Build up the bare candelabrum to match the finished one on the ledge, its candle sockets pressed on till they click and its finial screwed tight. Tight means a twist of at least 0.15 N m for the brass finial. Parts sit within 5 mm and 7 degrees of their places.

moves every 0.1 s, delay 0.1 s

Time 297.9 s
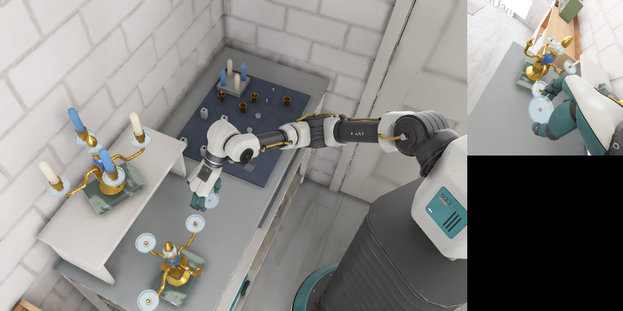C554 R477767396503600506439506421051t515514624i523581625m506580625r490542556l478542551e559742442

B505515524
hold
hold
hold
hold
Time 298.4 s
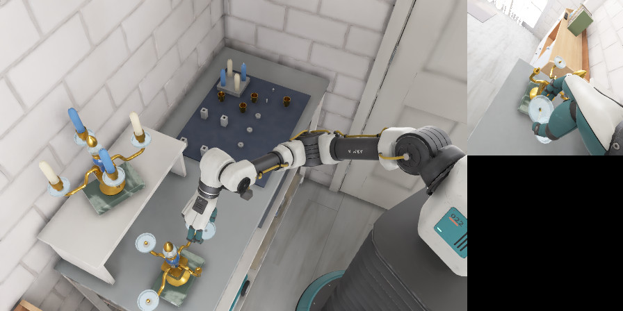C554 R476767377502600506445506417051t515514624i523581625m506580625r490542556l478542551e554742429

hold
hold
hold
hold
hold
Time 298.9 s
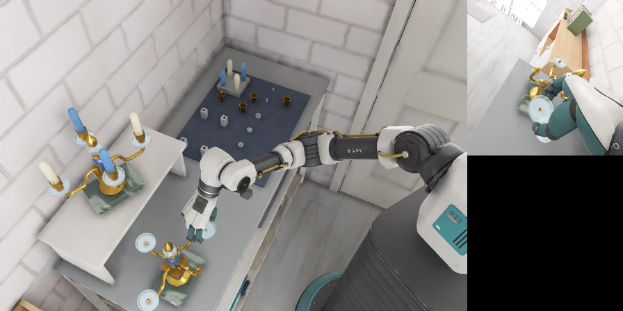C554 R476767377502600506445506417051t515514624i523581625m506580625r490542556l478542551e554743428

R499493491500500501500
R496486479499501502500
R494480467499501502500
R493476460499501502500
R495476455498501503500
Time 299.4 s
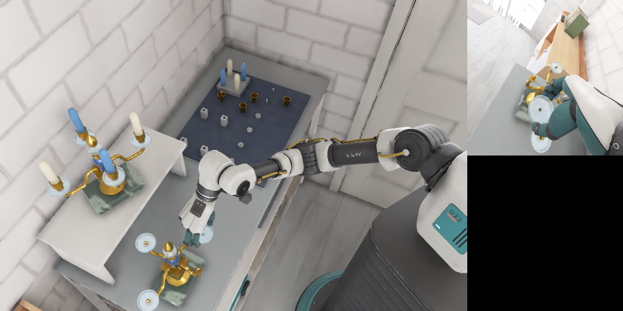C554 R474762370500600504444504417051t515514624i523581625m506580625r490542556l478542551e551746419

R497482456498502503500
R499499466
R500514479
R501518491
R501514498
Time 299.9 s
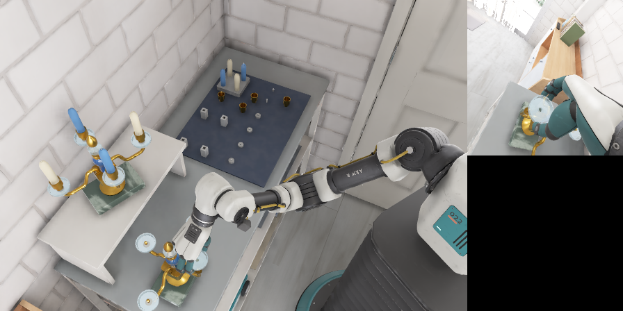C554 R472759350497600502442500418051t515514624i523581625m506580625r490542556l478542551e549750395

R502506500
R502501499
hold
hold
hold
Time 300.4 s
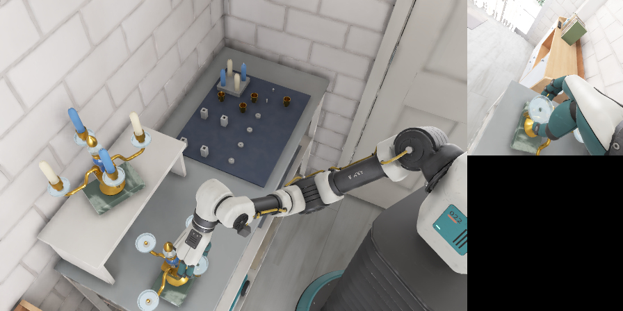C554 R472763350497600502443500418051t515514624i523581625m506580625r490542556l478542551e550752394

hold
R502499500
R502501499
R501503498
R501504498
R501504499
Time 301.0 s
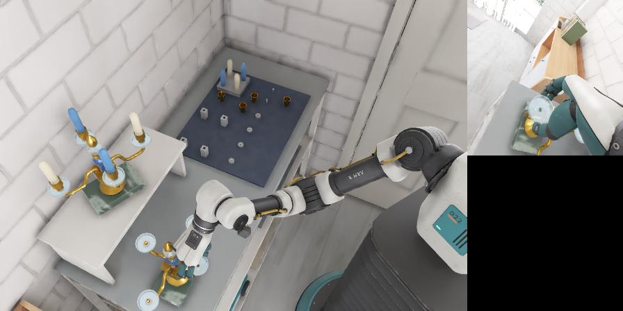C554 R472764349497600502443500418051t515514624i523581625m506580625r490542556l478542551e551752394

R501504500
R501503500
R501502500
R502501500
R502501500
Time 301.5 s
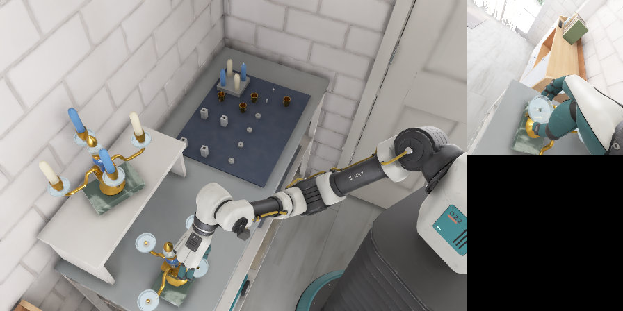C554 R472767349497600502443500418051t515514624i523581625m506580625r490542556l478542551e552753394

hold
R501501499
R501501499
R502502500
R502502500
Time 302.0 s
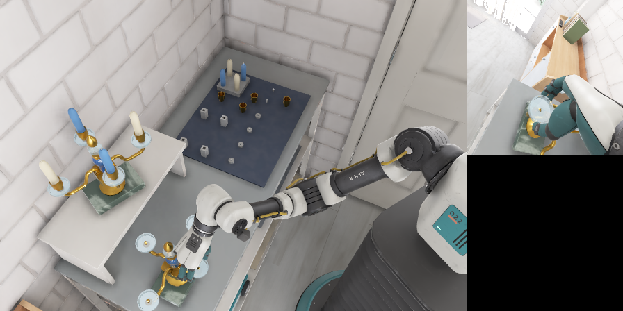C554 R472769349497600502443500418051t515514624i523581625m506580625r490542556l478542551e552754394

R501502500
R501502499
R501502499
R502503500
R502503500
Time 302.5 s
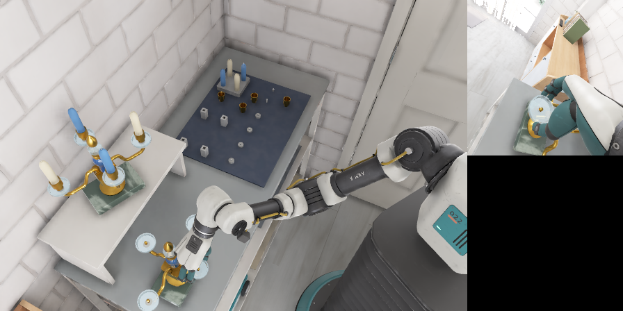C554 R471771349497600502442500418051t515514624i523581625m506580625r490542556l478542551e553754394

R501502500
hold
Ri500495500m499494499r499501500
hold
hold
Rt500507500i500497500m500497500
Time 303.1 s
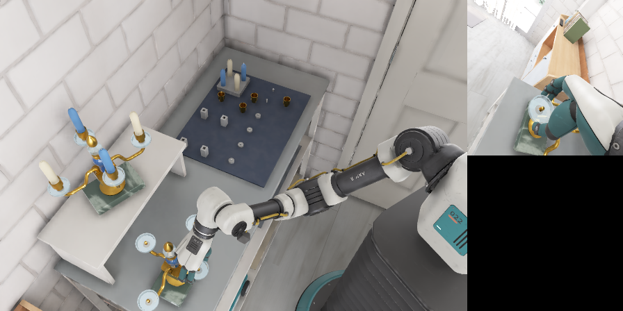C554 R472772350497600502443500418051t515514624i524581625m506580625r490542556l478542551e553754394

Rt500501500i500499500m500499500
Rt500498500i500502500m501502500
Rt500496500i500504500m500504500
Rt500492500i500508500m500508500r500499501l500499501
Rt500492500m500508500r500500502l500499504
Rr500498506l500499503
Rt500498500r500499504l501499505
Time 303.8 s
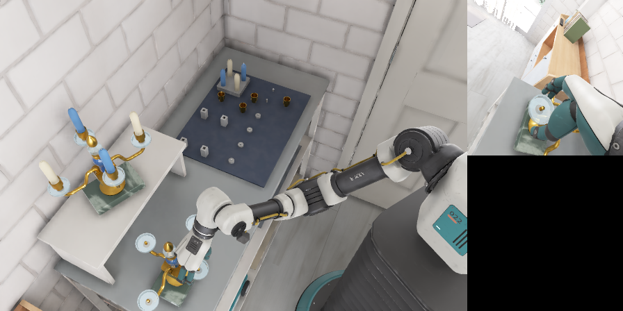C554 R471772350497600502442500418068t515505625i524589626m506588625r490542558l478541553e553755394

Rl501499504
Rr500500502l501499504
R502495499
R502489499r500500502
R503482500r500500502l500500501
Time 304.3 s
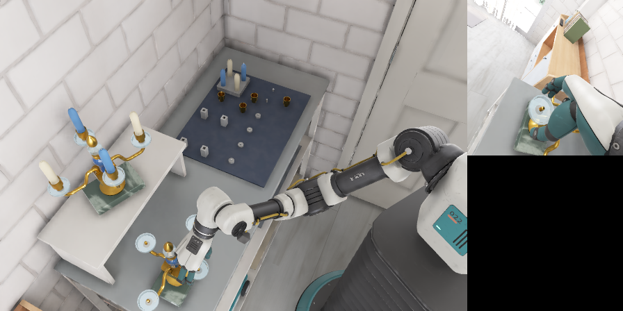C554 R472771349497600502443500418070t515504625i524589626m506589625r490541563l479539559e553755394

R506474503r500500502
R510468509500502500500r500500502
R515464518501505499500
R514469526502508498500
R506482531502512497500
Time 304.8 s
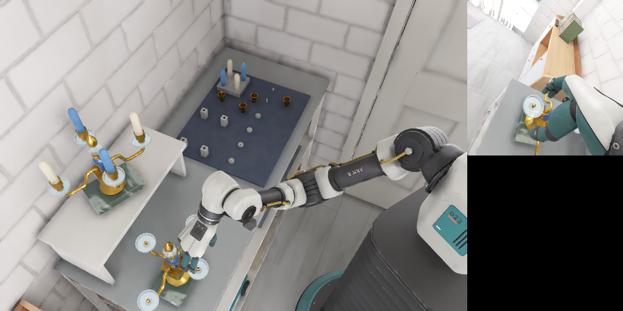C554 R475759353497600502440500420070t515504625i524589626m506589625r490541565l478539560e551752400

R497497534501515496500
R490508535500516496500
R486514535500516497500
R483518533500516499500
R484518531500514500500
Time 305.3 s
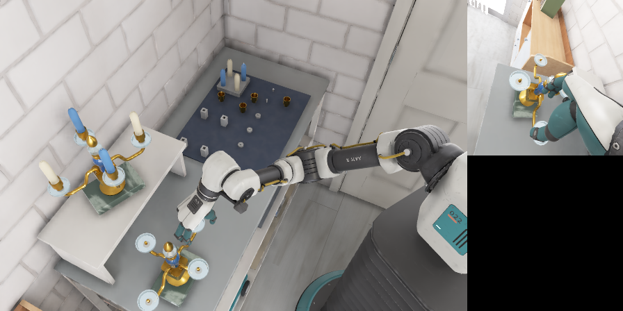C554 R472759373505600504420506441070t515504625i524589626m506589625r490541566l478539560e551747416

R487514526500511500500
R492509518500508500500
R497504508
hold
R501498499
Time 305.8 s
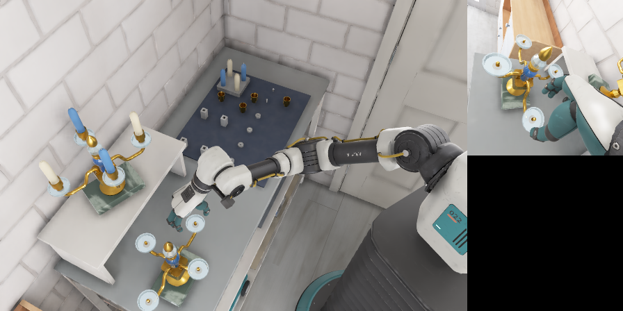C554 R466766383506600502412506453070t515504625i524589626m506589625r490541566l478539560e553745423

hold
B500499499
B498495492
B495488483
B491481473
B489476464
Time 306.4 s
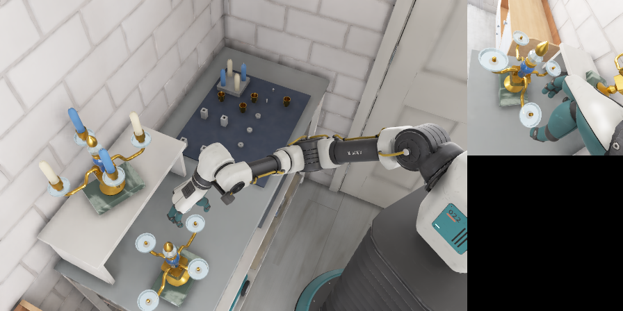C554 R467765389505600503411506455070t515504625i524589626m506589625r490541566l478539560e554745428

B486471456
B484467450
B483464446
B483463444
B483464445
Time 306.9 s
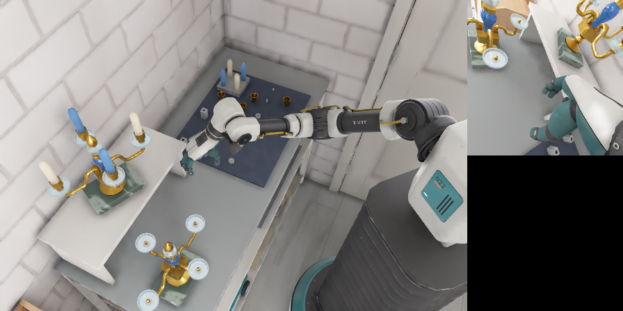C554 R474766435506600502405506471070t515504625i524589626m506589625r490541566l478539560e567745458

B483466448
B484468452
B487472458
B490478466
B493484476
